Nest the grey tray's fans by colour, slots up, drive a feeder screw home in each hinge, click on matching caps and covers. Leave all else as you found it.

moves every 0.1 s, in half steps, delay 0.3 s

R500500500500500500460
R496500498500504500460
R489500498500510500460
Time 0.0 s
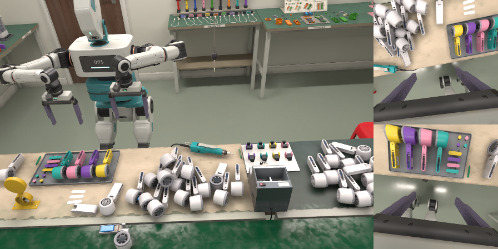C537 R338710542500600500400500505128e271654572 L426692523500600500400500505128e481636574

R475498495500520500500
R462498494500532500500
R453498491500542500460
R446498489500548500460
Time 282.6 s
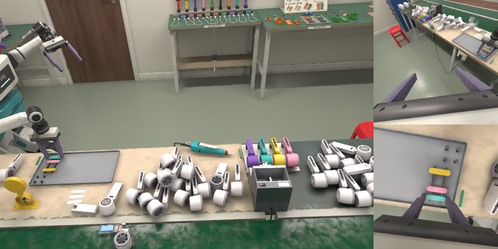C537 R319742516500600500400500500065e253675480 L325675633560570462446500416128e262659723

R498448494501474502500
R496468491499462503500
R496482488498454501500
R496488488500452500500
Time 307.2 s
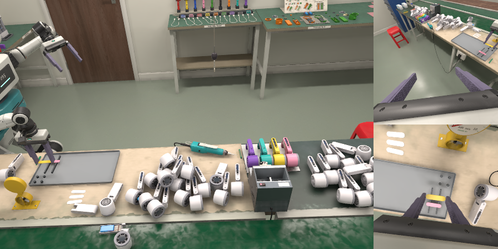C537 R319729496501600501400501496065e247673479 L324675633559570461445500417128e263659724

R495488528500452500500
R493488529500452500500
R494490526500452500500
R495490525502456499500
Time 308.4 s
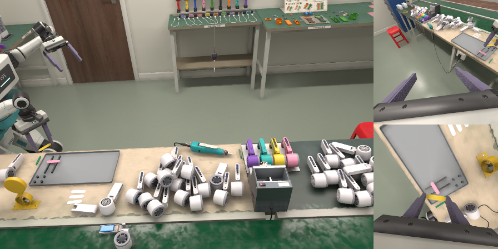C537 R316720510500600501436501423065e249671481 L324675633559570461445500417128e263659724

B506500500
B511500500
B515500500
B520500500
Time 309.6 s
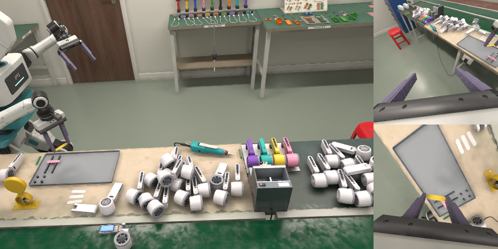C537 R341720510500600501436501424065e274671480 L349675633559570461445500417128e288659724

R500500500 B554500500
B557500500
B560500500
B563500500
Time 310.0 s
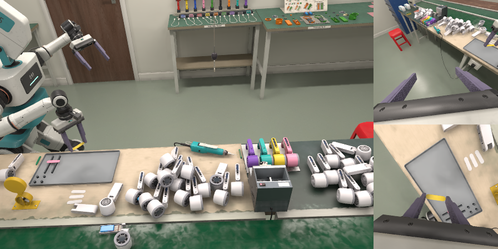C537 R360720509500600501436501424065e291671480 L368675633559570461445500417128e304659724

B566500500
B568500500
B569500500
B571500500
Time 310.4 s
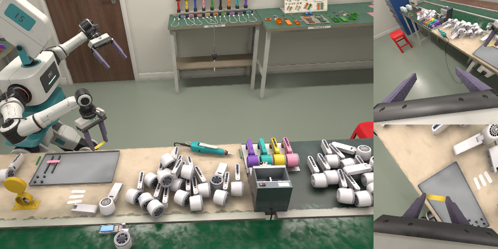C537 R391720509500600501436501424065e324671480 L399675632559570461445500417128e338659723

B572500500
B573500500
B574500500
B575500500
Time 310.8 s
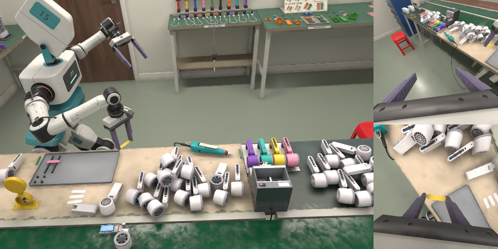C537 R422720508500600501436501424065e355671479 L430675632559570461445500417128e369659723

B576500500
B576500500
B575500500
B574500500
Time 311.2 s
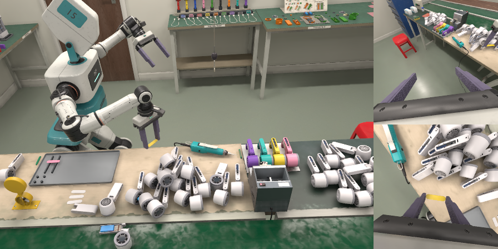C537 R454720508500600501436501424065e388671479 L462675631559570461445500417128e401659722

B573500500
B573500500
B572500500
B570500500
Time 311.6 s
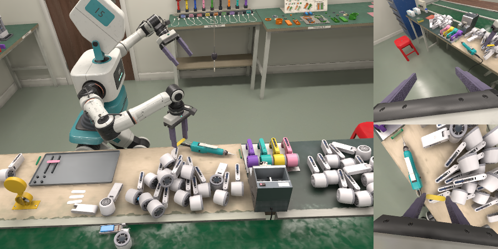C537 R483720508500600501436501424065e412671479 L491675631559570461445500417128e426659722

B568500500
B566500500
B564500500
B561500500
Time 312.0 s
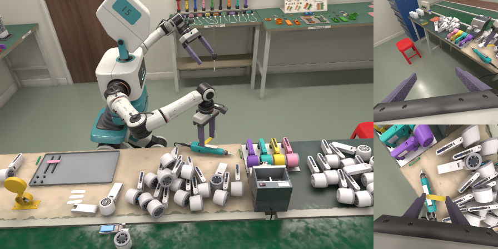C537 R518720507500600501436501424065e451671478 L526675630559570461445500417128e465659722

B558500500
B556500500
B553500500
B549500500
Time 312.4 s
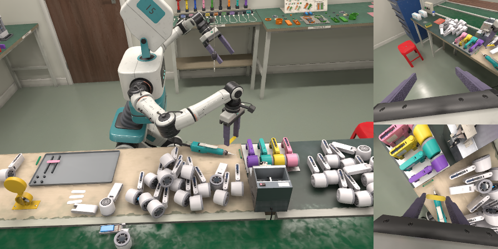C537 R545720507500600501436501424065e478671478 L553675630559570461445500417128e492659721

B545500500
B542500500
B538500500
B534500500
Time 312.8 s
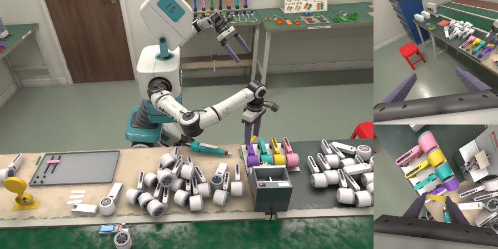C537 R564720507500600501436501424065e495671478 L572675630559571461445500417128e509659721

B530500500
B526500500
B521500500
B517500500
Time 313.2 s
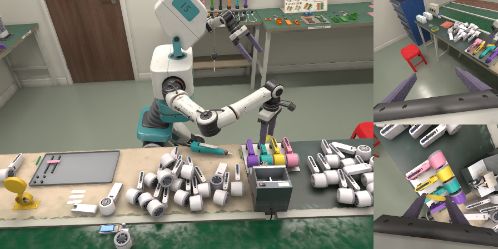C537 R582720506500600501436501424065e515671477 L590675630559570461445500417128e529659721

B512500500
B508500500
hold
hold
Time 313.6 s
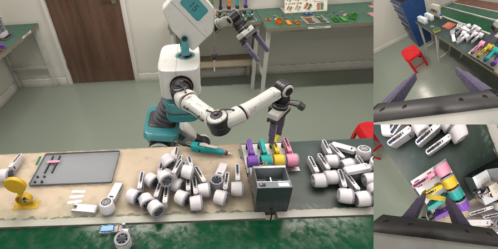C537 R590720506500600501436501424065e523671477 L598675630559571461445500417128e537659721

hold
hold
hold
R499500503500494500500
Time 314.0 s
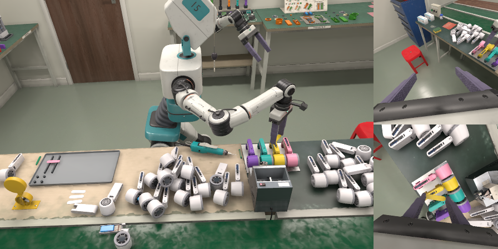C537 R590720506500600501436501424065e524671477 L598675630559570461445500417128e537659721

R500502507500484500500
R502502513500470500500
R504502517500458500500
R505504521500450500500
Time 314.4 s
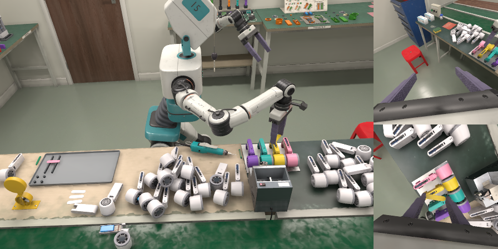C537 R590720507500600501438501421065e524671477 L598675630559570461445500417128e537659721

R503504522500446500500
R503504522500448500500
R502504520500454500500
R503504515502466499500
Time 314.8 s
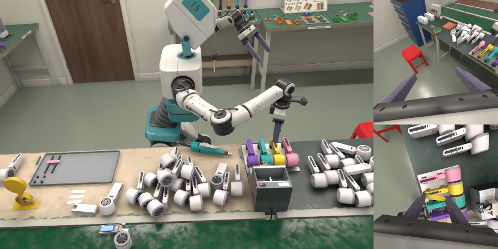C537 R591721511500600501472501404065e526671479 L598675630559570461445500417128e537659721

R501502509502478499500
R501500504500490500500
hold
hold
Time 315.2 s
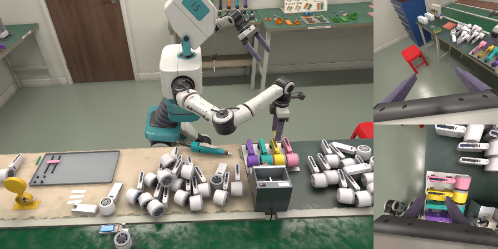C537 R592722514500600501498501400065e527672479 L598675630559570461445500417128e537659721

hold
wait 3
R499514498
R499528498499500498500
R497542499
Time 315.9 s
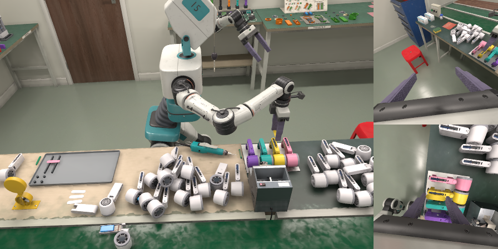C537 R592722515500600501499501400065e528672480 L598675630559570461445500417128e537659721

R497548499
R499538498
R500524500500500500510
R498510501500500500506
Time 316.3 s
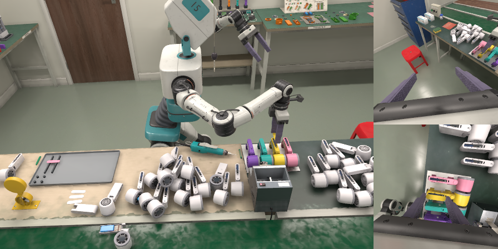C537 R592727515500600500499500400065e527673479 L598675630559570461445500417128e537659721

hold
hold
hold
hold
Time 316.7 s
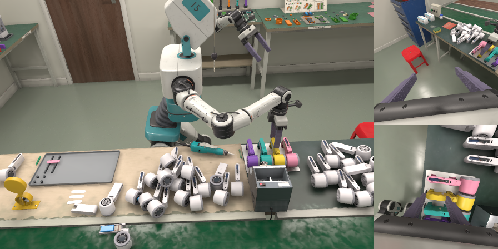C537 R591733514500600500499500400065e526675478 L598675630559570461445500417128e537659721

hold
hold
R503494501
R503490501
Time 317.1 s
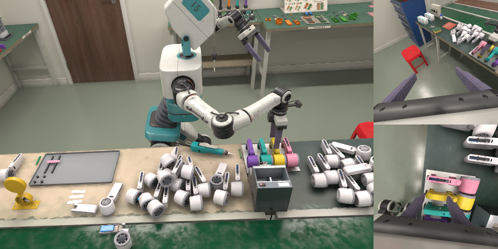C537 R591733514500600500499500400071e526675478 L598675630559570461445500417128e537659721

R501492502
R500496500
hold
R500500500500500500460
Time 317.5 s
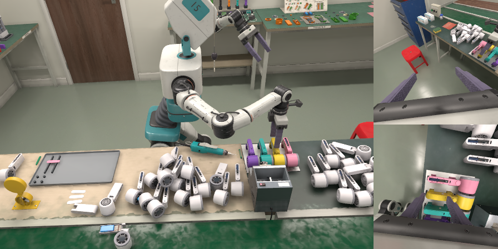C537 R592732515500600500499500400071e526675479 L598675630559570461445500417128e537659721

R500500500500500500460
R500500500500500500460
hold
R500500500500500500467
hold
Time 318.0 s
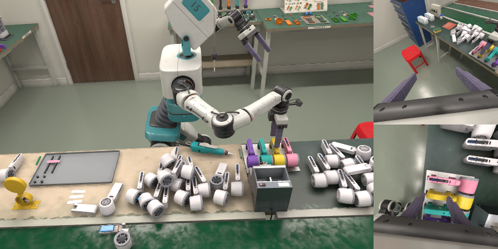C537 R592731515500600500499500400070e526675479 L598675630559570461445500417128e537659721

R500502500
R500508500
R500514500
R500518500
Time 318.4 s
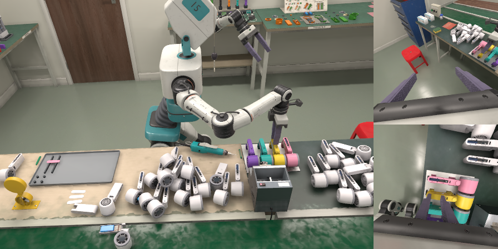C537 R592731515500600500499500400028e526675479 L598675630559570461445500417128e537659721

R500522500
R499530498e496504498
R499536498e496504498
R497536499
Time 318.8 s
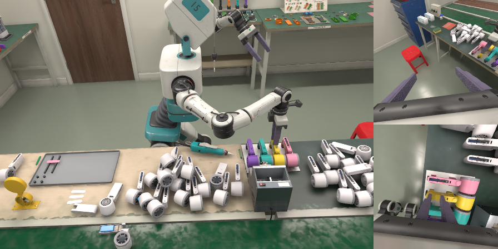C537 R592733515501600500499500400028e526676478 L598675630559570461445500417128e537659721

hold
hold
hold
R499522498
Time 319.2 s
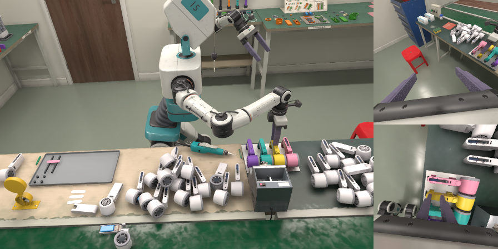C537 R592733515502600500499500400028e526675478 L598675630559570461445500417128e537659721

R499506498
R497482499
R499458498500502500540
R499450498499512498540
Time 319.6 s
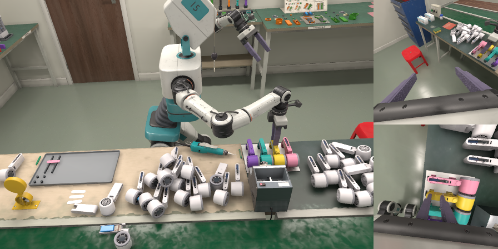C537 R592733515501600500499500400028e526675478 L598675630559570461445500417128e537660721

R499462496500524500540
R499478491500536500540
R498488489500544500525
R495492489500548500500
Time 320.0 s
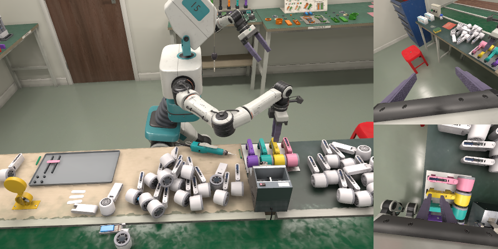C537 R591726514501600500496500400028e526673479 L598675630559570461445500417128e537659721

R496492491500550500500
R498494489500550500500
R498494489500548500500
R498494489500544500500
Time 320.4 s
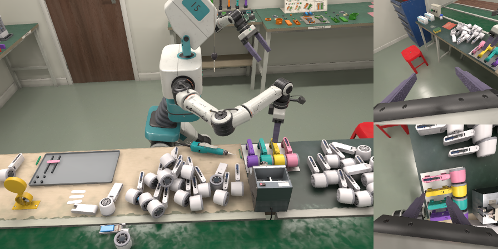C537 R591722512501600500461500408072e525672478 L598675630559570461445500417128e537659721

R499494491502540499500e496492498
R498496494502530499500e492494496
R498498497500518500500
hold
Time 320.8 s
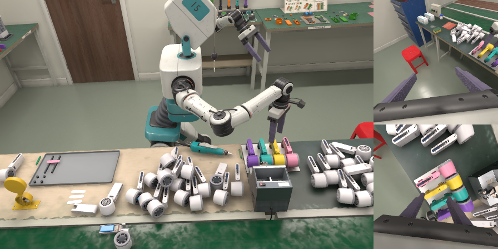C537 R590721510501600500431500427074e524671477 L598675630559570461445500417128e537659721

hold
hold
B499500500
B496500500
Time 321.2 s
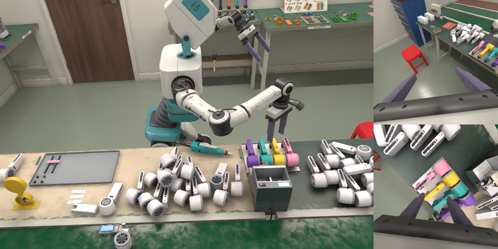C537 R590720509501600500423500436074e524671477 L598675630559570461445500417128e537659721

B491500500
B487500500
B482500500
B478500500
B474500500
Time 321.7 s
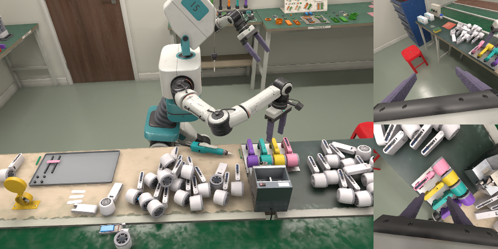C537 R587720509501600500424500436074e521671477 L596675630559570461445500417128e534659721

B470500500
B465500500
B461500500
B458500500
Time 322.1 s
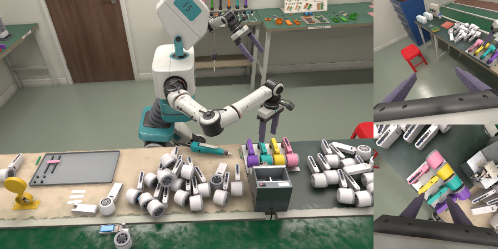C537 R577720509501600500424500436074e510671478 L586675630559570461445500417128e523659721

B454500500
B450500500
B447500500
B444500500
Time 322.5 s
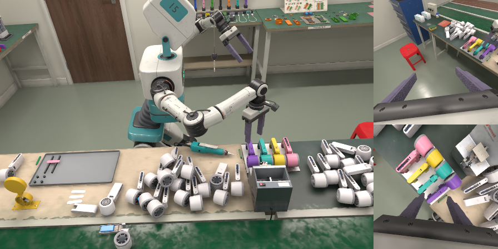C537 R560720510501600500424500436074e491671478 L569675630559570461445500417128e505659721

B442500499
B439500499
B436500500
B433500500
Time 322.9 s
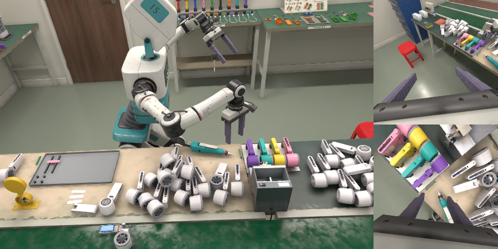C537 R540720510501600500424500436074e474671478 L548675630559570461445500417128e487659721

B432500500
B430500500
B428500500
B427500500
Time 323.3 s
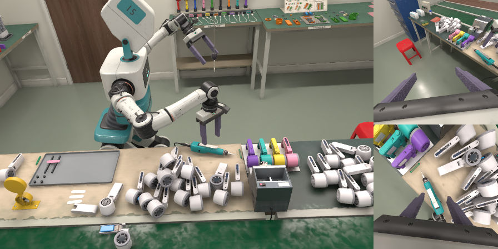C537 R508720510501600500423500436074e438671478 L517675630559570461445500417128e452659722

B426500500
B426500500
B425500500
B425500500
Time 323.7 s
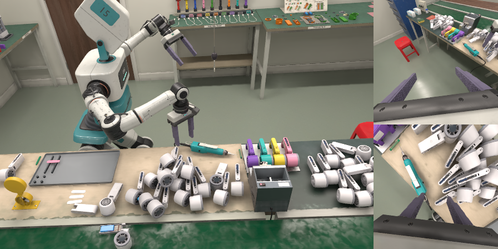C537 R476720511501600500423500436074e406671479 L485675631559570461445500417128e420659722

B425500499
B425500499
B425500500
B426500500
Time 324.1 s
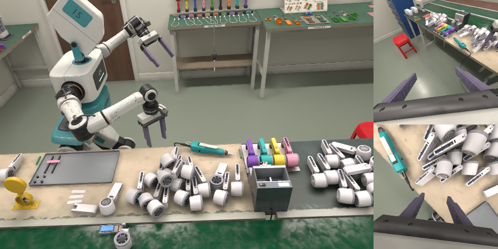C537 R443720511501600500423500436074e373671479 L452675631559570461445500417128e387659723

B428500500
B430500500
B431500500
B433500500
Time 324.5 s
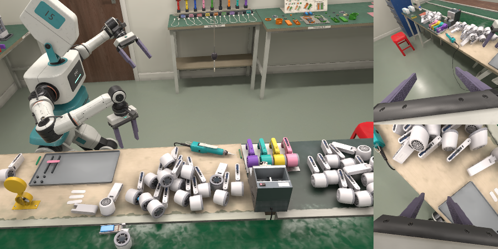C537 R411720511501600500423501436074e341671480 L420675632559570460445500417128e355659723

B435500500
B437500500
B440500500
B443500500
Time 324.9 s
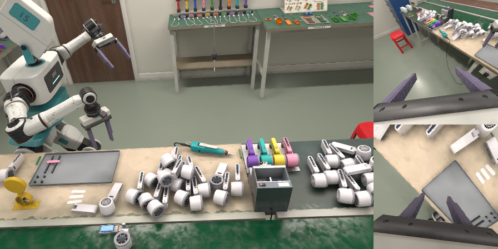C537 R384720512501600500423501436074e318671480 L393675632559570460445500417128e333659724

B446500500
B449500500
B452500500
B456500499
